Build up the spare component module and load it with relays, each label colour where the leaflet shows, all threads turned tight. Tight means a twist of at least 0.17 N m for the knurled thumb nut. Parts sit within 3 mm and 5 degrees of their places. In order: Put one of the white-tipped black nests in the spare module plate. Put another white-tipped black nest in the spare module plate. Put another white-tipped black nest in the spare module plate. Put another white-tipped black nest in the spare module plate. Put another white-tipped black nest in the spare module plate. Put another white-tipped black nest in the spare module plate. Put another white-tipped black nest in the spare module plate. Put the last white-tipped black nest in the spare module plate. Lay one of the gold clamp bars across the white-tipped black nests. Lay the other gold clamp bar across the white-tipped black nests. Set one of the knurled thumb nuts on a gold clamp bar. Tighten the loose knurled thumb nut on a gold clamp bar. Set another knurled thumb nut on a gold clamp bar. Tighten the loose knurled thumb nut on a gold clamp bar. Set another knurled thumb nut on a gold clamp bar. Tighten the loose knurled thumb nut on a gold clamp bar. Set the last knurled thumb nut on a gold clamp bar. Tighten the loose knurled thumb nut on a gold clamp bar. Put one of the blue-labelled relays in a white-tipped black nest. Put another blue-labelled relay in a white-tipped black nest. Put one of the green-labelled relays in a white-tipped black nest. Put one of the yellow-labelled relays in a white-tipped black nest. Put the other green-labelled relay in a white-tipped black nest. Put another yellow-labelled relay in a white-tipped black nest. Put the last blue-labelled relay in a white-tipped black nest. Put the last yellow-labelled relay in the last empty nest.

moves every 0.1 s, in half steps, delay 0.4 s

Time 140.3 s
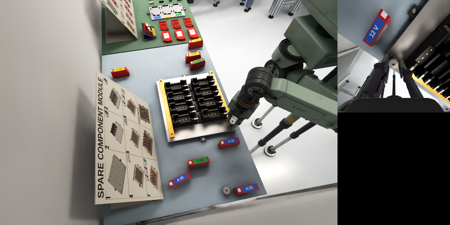C561 R561665330500600501433500575022e644623301

hold
hold
R498500501499498502507
hold
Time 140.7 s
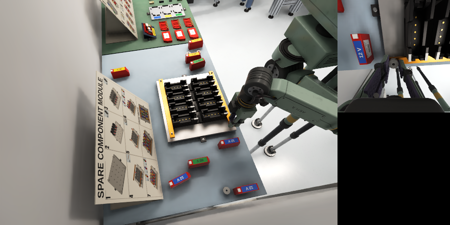C561 R561665330500600500491500600022e643624300

hold
hold
R501500498500490500500
R501500498500450500500e513470514
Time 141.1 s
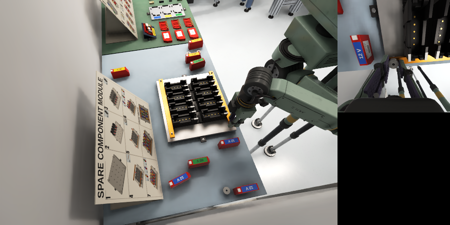C561 R561665330500600500492500600026e643625300

R500500500500406500500
R499500502500386500500e520434531
R500500500500382500500e513460519
R502500501500382500500e507488506
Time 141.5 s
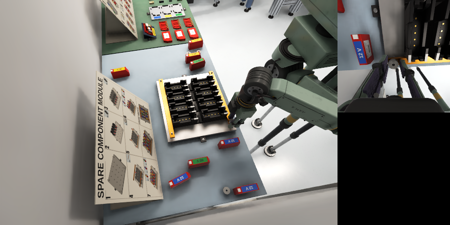C561 R560665330500600500483500599029e643624300

R500500500500384500500e505492506
R500498500500380500500e503496503
R500498500500380500500e499508496
R500500500500382500500e501506496
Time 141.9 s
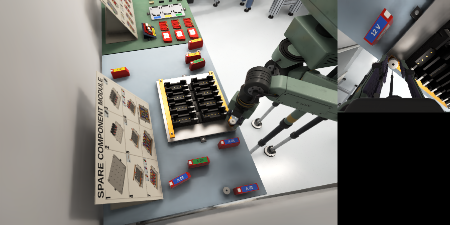C561 R561665330500600500415500553029e647613305

R500502500500382500500e503494503
R500500500500384500500e503496503
R500500500500390500490e498512493
R498500499500430500500e497516491
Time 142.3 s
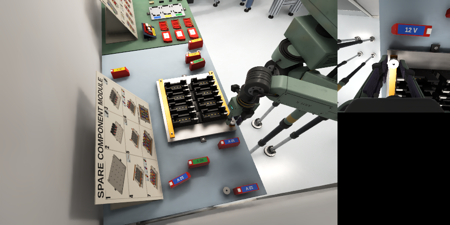C561 R561665330500600500406500466029e647613305

hold
hold
hold
hold
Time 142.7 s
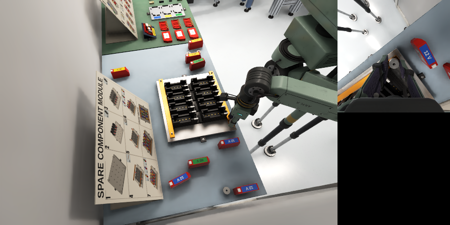C561 R561665330500600500461500408026e647614305

R501500502500508500500
R501500502500550500500
R501500502500596500500
R499500502502616501500e487540481
R499500502502618501500e496518493
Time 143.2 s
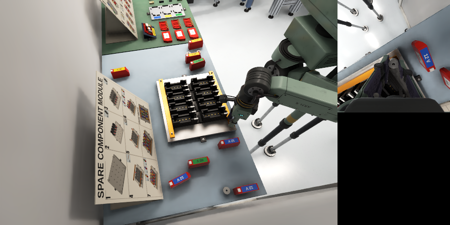C561 R560665330500600500465500406023e647614305

R499500502500620500500e499510496
R499500502500620500500e498500499
R499500502500620500500e500498500
R500500500500618500500e496504499
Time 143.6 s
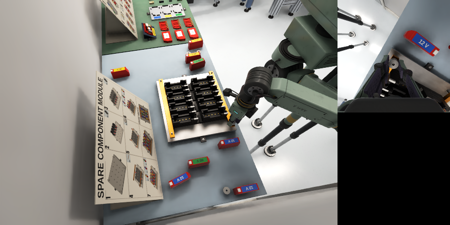C561 R561665330500600500419500441022e644622301

R500500500500618500500e496500501
R500500500500616500500e499494502
R500500500500618500500e495508496
R500500500500608500500
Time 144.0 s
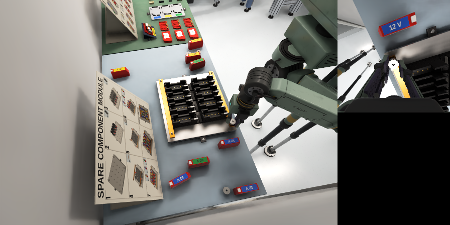C561 R561665330500600500404500527022e644623301

R498500499500570500500
R498500499500524500510
R498500499499504502507
hold
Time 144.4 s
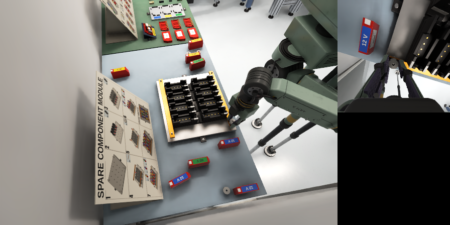C561 R561665330500600500461500592022e644624300

hold
R500500500500490500500e507488504
R500500500500450500500e513466512
R502500501500406500500
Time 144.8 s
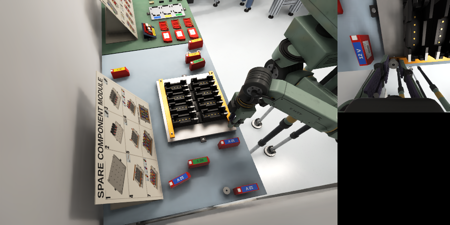C561 R561665330500600500492500600026e642628299

R502500501500384500500e523438528
R500500500500382500500
R500498500500382500500e511464518
R500500500502380501500e507490506
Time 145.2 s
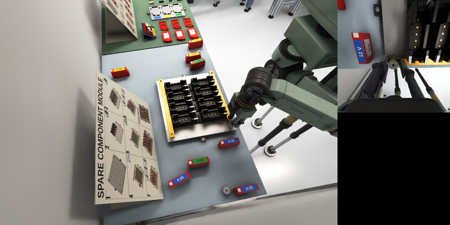C561 R560665330500600500476500597030e643625300

R501500498500380500500e505492506
R501500498500380500500e501498502
R500500500500382500500e499508496
R500500500500382500500e499508496
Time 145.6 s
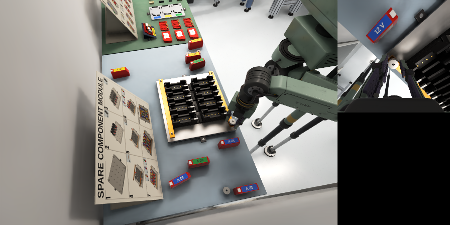C561 R561665330500600500410500543030e647613305

R500500500500382500500e501494504
R499500502500388500490e501496502
R500500500500432500500
R500500500500478500500e501502498
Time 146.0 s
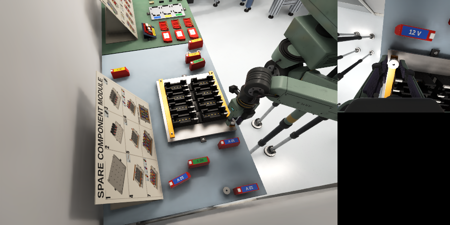C561 R561665330500600500410500456030e647613305

hold
hold
R500500500500502500496
R500500500500508500500
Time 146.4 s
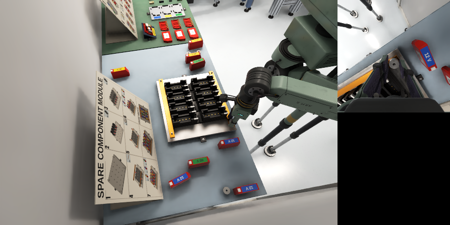C561 R561665330500600500464500407024e647613306

R500500500500550500500
R500500500500594500500
R500500500500614500500e481558473
R500500500500618500500e489530486
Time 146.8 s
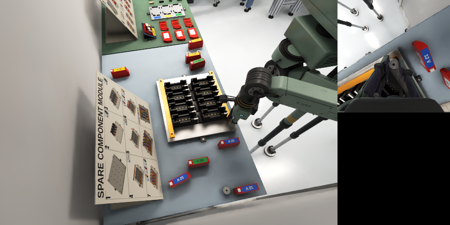C561 R561665330500600500465500406022e647613305

R500500500500618500500e498502499
R500500500500618500500e500500500
R500500500500618500500e499506498
R498500499500618500500e500498500
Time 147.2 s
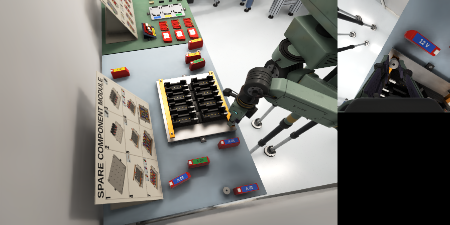C561 R561665330500600500419500442022e644622301

R498500499500620500500e502496501
R498500499500618500500e499504498
R498500499500620500500e502502499
R498500501500608500500e496516493
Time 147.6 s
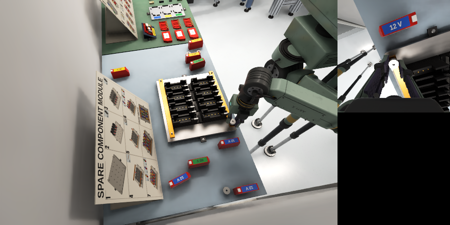C561 R561665330500600500404500527022e644623301

R498500501500566500500
R498500501502524501500
hold
hold
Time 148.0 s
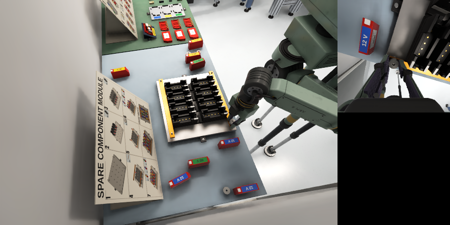C561 R561665330501600500462500593022e644623301

R498500501499498502510
R498500501499498502507
hold
hold
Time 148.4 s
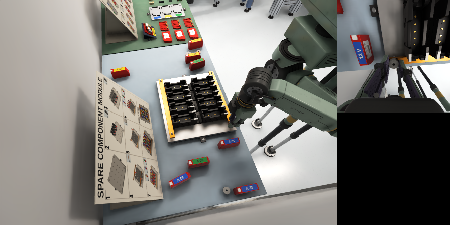C561 R561665330501600500492500600022e642626299

R500500500502492501500
R500500500500450500500e513468512
R500500500500406500500
R502500501500384500500e523436530
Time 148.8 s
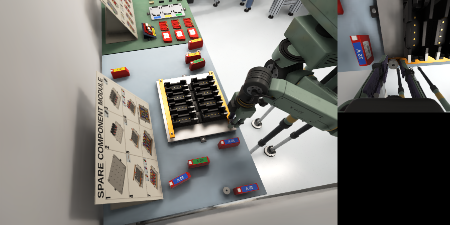C561 R560665330500600500491500600030e642626299

R500500500502382501500
R500498500502384501500e510474515
R501498498500380500500e502500501
R500500500500384500500e499508496
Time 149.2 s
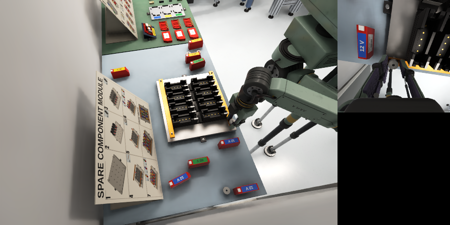C561 R560665330500600500456500590030e645620302

R500500500500382500500e502498501
R500500500500382500500e501496502
R500500500500382500500e500502500
R500500500500380500500e499506498
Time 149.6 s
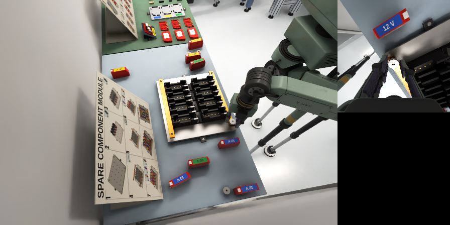C561 R561665330500600500402500521030e647613305

R500500500500388500490e503492505
R500500500500434500500
R500500500500478500500
hold
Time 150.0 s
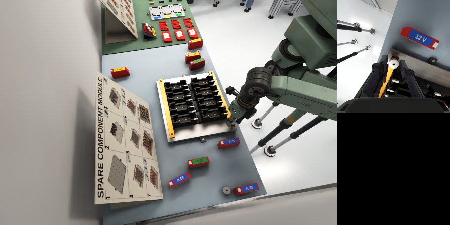C561 R561665330500600500422500437030e647613306

R501500502500508500500
R501500502500550500500
R501500502500596500500
R499500502500616500500
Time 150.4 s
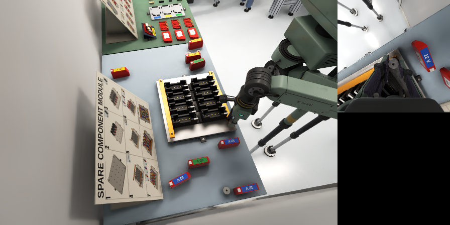C561 R560665330500600500465500406023e648611307

R499500502501620498500e482544478
R499500502501620498500e488518490
R500500500502620501500e498504499
R500500500502618501500e505494504
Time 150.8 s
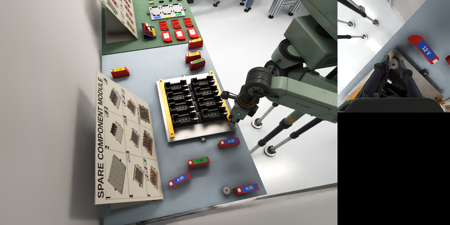C561 R561665330500600500434499425022e646617303

R500500500500618500500e501490504
R500500500500616500500e498502499
R500500500500618500500e498502499
R500500500500618500500e497506497
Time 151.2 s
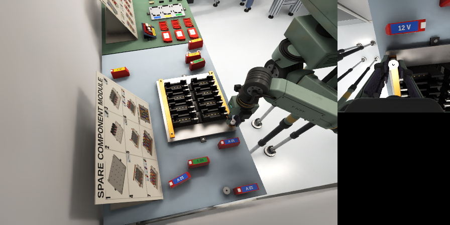C561 R561665330500600500400500506022e644623301

R500500500500610500500e497506497
R498500499500568500500
R498500499500522500500
hold
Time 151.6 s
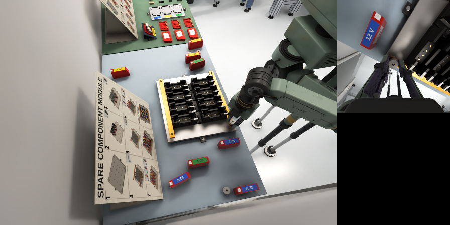C561 R561665330500600500442500582022e644623301

hold
R498500499499500502507
hold
R498500499500498500500
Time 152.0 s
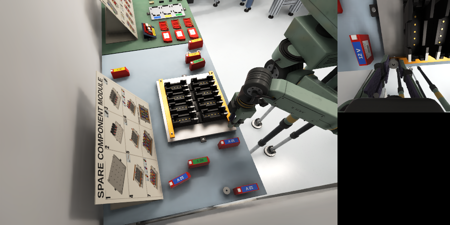C561 R561665330501600500491500600022e643624300

hold
R502500501500474500500
R502500501500432500500e516462517
R500500500500402500500
